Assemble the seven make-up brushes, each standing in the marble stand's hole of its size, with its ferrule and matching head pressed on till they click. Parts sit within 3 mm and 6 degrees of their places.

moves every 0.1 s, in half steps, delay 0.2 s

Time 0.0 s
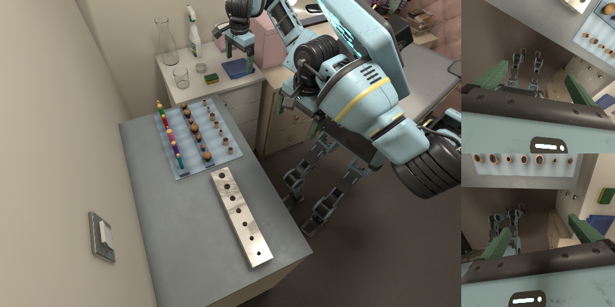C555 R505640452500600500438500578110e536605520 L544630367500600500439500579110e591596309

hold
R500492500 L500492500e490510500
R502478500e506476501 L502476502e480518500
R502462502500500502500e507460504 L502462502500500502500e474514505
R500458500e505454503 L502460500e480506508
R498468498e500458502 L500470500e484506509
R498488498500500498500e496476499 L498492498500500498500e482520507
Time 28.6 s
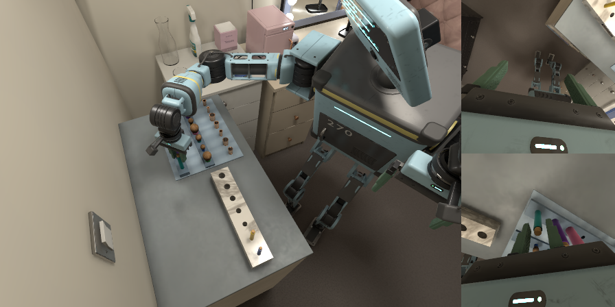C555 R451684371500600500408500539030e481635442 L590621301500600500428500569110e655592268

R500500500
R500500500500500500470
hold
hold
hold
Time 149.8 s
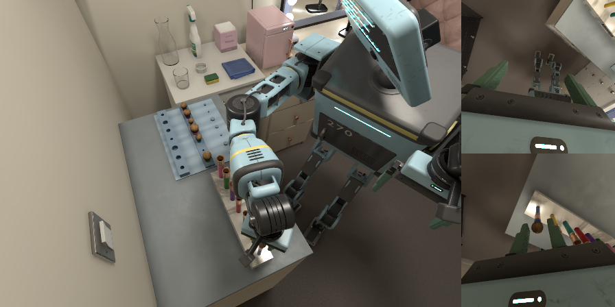C555 R521670293501600500408501539035e506623368 L590622301500600500428500569110e655592268

R500482500
R500464500
R497456506
R494456520
R485468551
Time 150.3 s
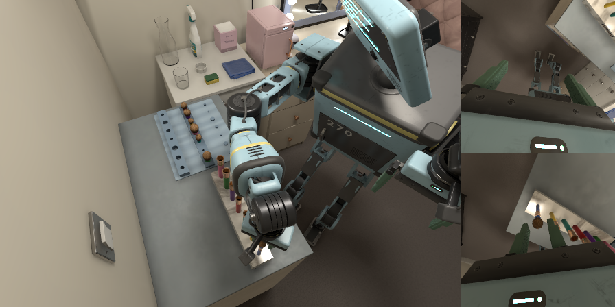C555 R521665293501600500408500539035e507621368 L590622301500600500428500569110e655592268

R476480578e439492570
R468490595e433496584
R468496601e437502590
R468500601
R468502601
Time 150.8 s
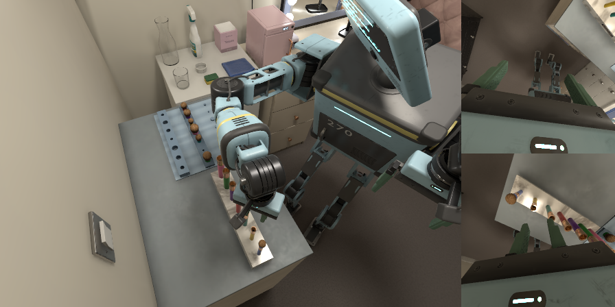C555 R515658311500600500408500539035e495618382 L590622301500600500428500569110e655592268

R468500603
R467502605
R468502603
R468502603e479506606
R466504601e487502607
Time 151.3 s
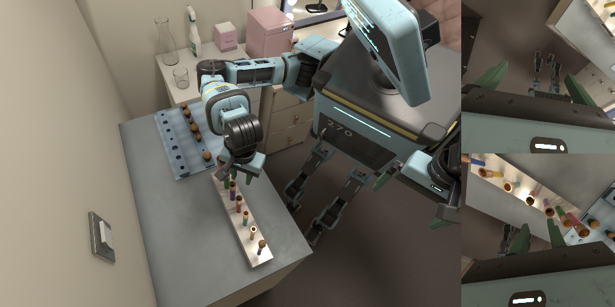C555 R506658339500600500408500540035e483621408 L590622301500600500428500569110e655592268

R462508601
R458514596
R454520594
R451522592
R449526591
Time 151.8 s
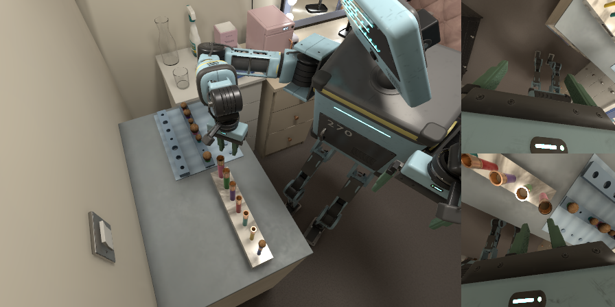C555 R495660366500600500408500539035e480623437 L590622301500600500428500569110e655592268

R447530587
R443534585
R441536585
R441536585
R443534585
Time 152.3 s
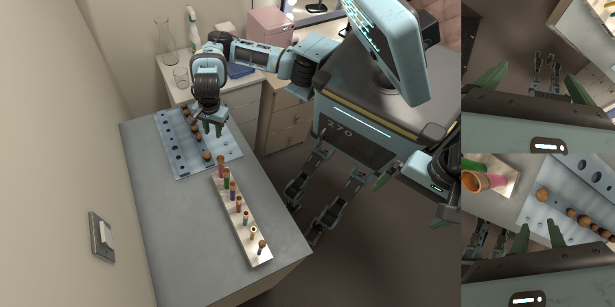C555 R480668390501600500408501539035e487628464 L590622301500600500428500569110e655592268

R443534585
R443536585
R443536585
R444534583
R448532577
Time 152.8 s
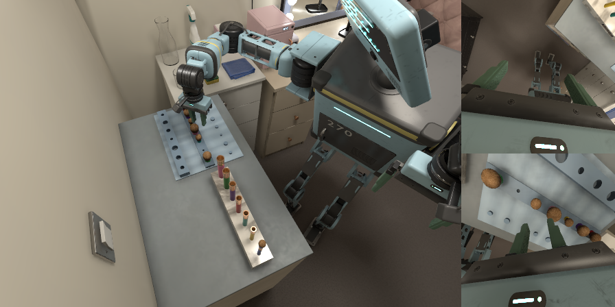C555 R465678413501600500408501539035e497628481 L590622301500600500428500569110e655592268

R460526560
R472516541
R486508521
hold
R500500500
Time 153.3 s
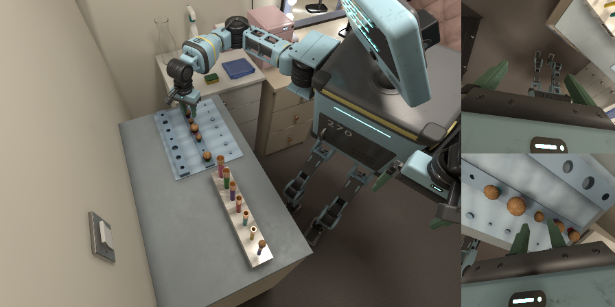C555 R453685429501600500408501539035e503627488 L590622301500600500428500569110e655592268

hold
R500502500
R500514498
R500528498
R500542500
R502550502
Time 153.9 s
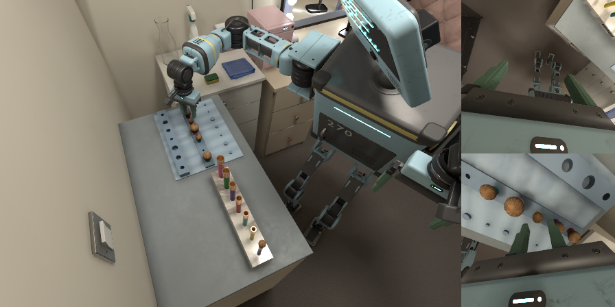C555 R453687429501600500408501539035e503627488 L590622301500600500428500569110e655592268

R500540500500500502500
R500524500
R500510500
hold
R500500500
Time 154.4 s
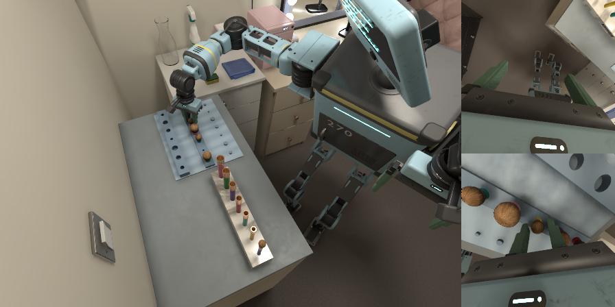C555 R453697429500600500408500540035e503627487 L590622301500600500428500569110e655592268

R500500500500500500465
hold
hold
hold
hold
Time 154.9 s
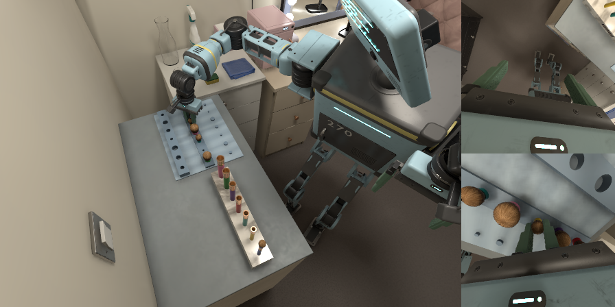C555 R453697429500600500408500540020e503627487 L590622301500600500428500569110e655592268

hold
R500480500
R500458498
R502430498
R504408496
R505396490
R508396483500500498500
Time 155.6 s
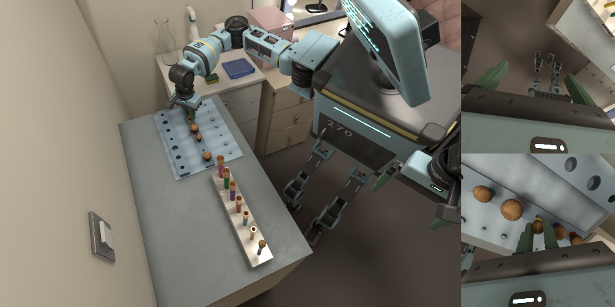C555 R453688429500600500408500539019e503627488 L590622301500600500428500569110e655592268

R513400473
R518412464
R528432442
R538454421
R543476408
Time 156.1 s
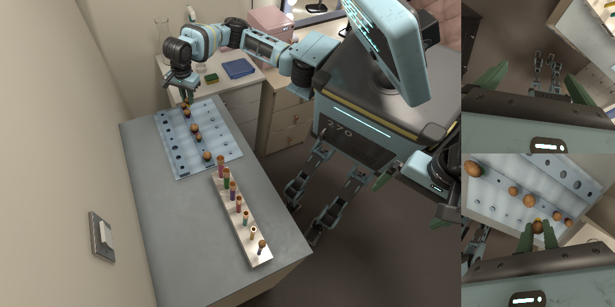C555 R456661423500600500408500540019e500626484 L590622301500600500428500569110e655592268

R546490402e458500440
R546500402
R548504402
R548508404
R548506402
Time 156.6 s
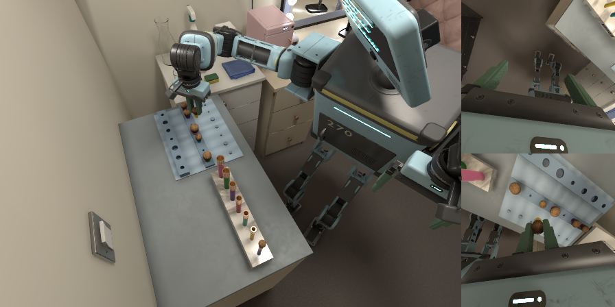C555 R468654399500600501408500540019e489627469 L590622301500600500428500569110e655592268

R548506402e474492419
R548506402e478486413
R546504402e484478414
R546506402e489480410
R546504402e495482407
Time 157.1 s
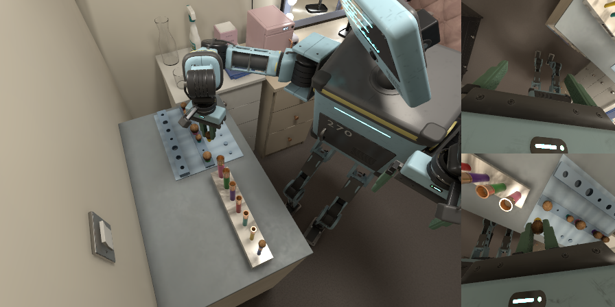C555 R481656373500600501408500540019e481626446 L590622301500600500428500569110e655592268

R548508402
R548504402
R548508404e513478405
R546504402e519472411
R546504404e525484408
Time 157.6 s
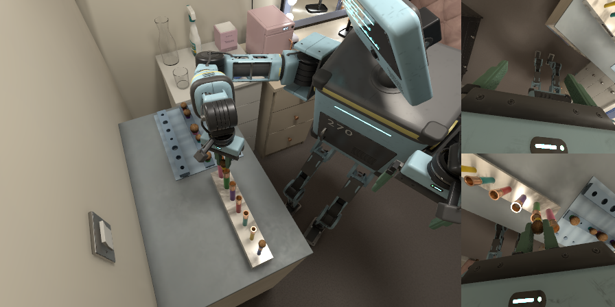C555 R495657346500600501408500540019e480623420 L590622301500600500428500569110e655592268

R548506404e531496409
R548508404e540496405
R546514404e545500410
R543518410e549502416
R533518433
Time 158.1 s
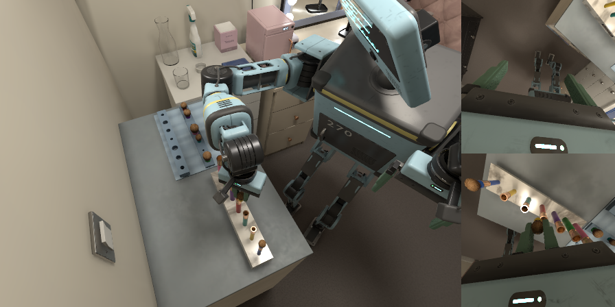C555 R508659320501600501408500540019e488618394 L590622301500600500428500569110e655592268

R522514456
R508510479
hold
hold
hold
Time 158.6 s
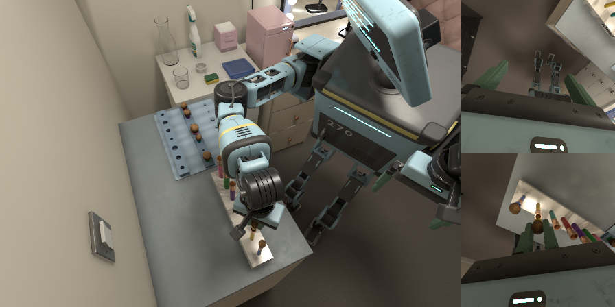C555 R516663304500600501408500540019e498619378 L590622301500600500428500569110e655592268

R500506502
R500514502
R500518502
R500520500
R500520500
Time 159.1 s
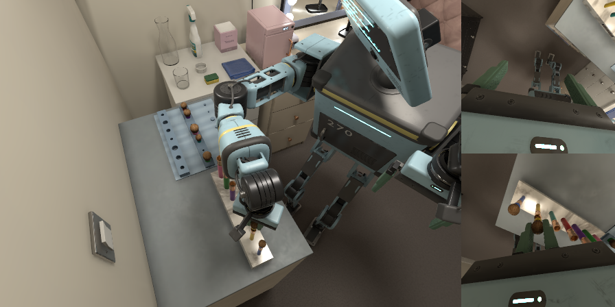C555 R516664304500600500408500540019e497620379 L590622301500600500428500569110e655592268

R500522500
R500530500
R498538502
R498544502
R498542502
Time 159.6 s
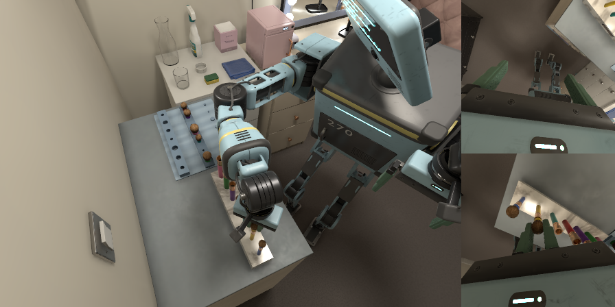C555 R516667304500600499408501540019e497622379 L590622301500600500428500569110e655592268

R498544502
R498542502
R496530502
R496514502
R498500502
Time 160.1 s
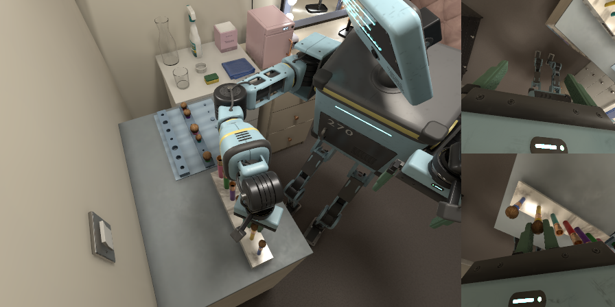C555 R516668304500600498408501539020e497623379 L590622301500600500428500569110e655592268

R498490502
R500488502
hold
hold
hold
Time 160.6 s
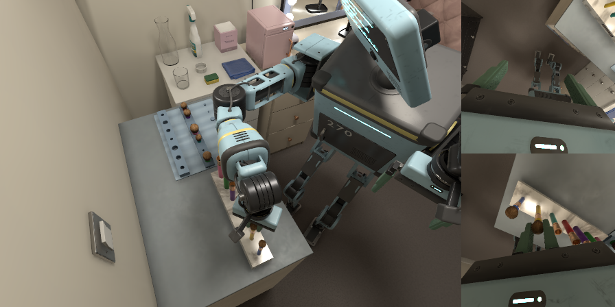C555 R516667304501600500408501540020e497622379 L590622301500600500428500569110e655592268

R500506500
R500512500502500500519
hold
R500504500500500500500
Re498494504
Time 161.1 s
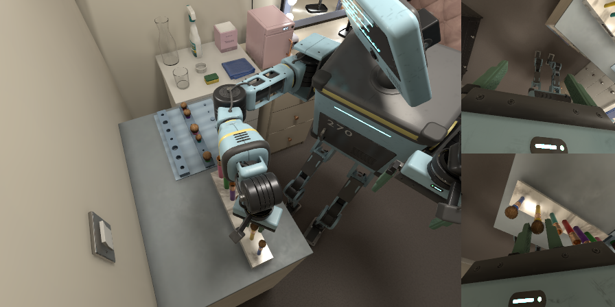C555 R516668304501600500408500540035e497623379 L590622301500600500428500569110e655592268

hold
hold
R500498500
hold
hold
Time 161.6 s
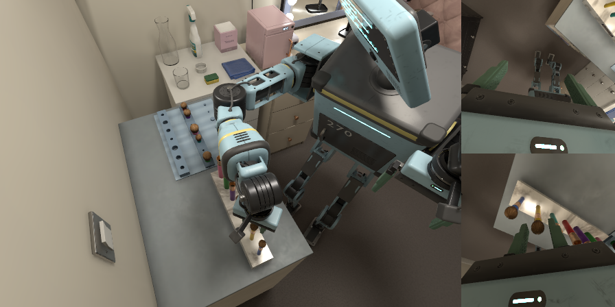C555 R516668304501600500408500540039e497622379 L590622301500600500428500569110e655592268

R500482500
R500464502
R499454508
R494458518
R485466547
R478480578
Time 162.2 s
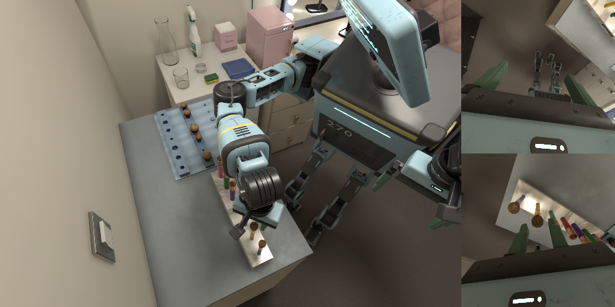C555 R516662305501600500408500539039e497619379 L590622301500600500428500569110e655592268

R472490596e451496588
R472496602e454498594
R474498602e460504597
R472504604e466510599
R468504603
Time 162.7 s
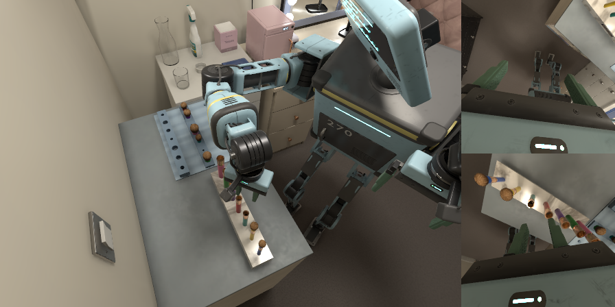C555 R510656325500600500408500540039e487617398 L590621301500600500428500569110e655592268

R468506601
R464512599
R458518596
R454526594
R451532590
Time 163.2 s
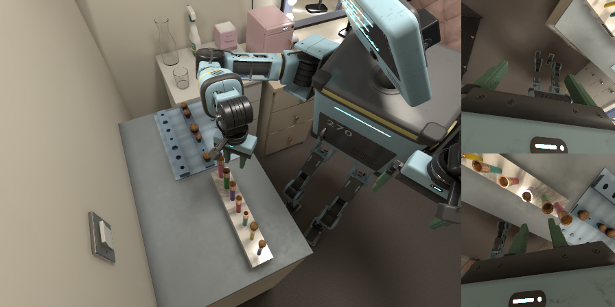C555 R501658353500600500408500540039e480621426 L590622301500600500428500569110e655592268

R448538583
R444542579e519514588
R444544577e524510581
R442546577e528512581
R440546576
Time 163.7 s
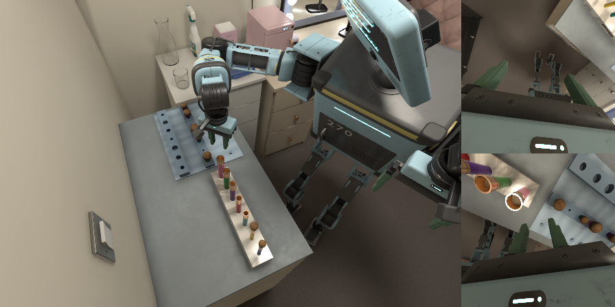C555 R487667376501600500408500539039e483626453 L590622301500600500428500569110e655592268

R440550576
R442546575
R447542569
R458534554
R472522537
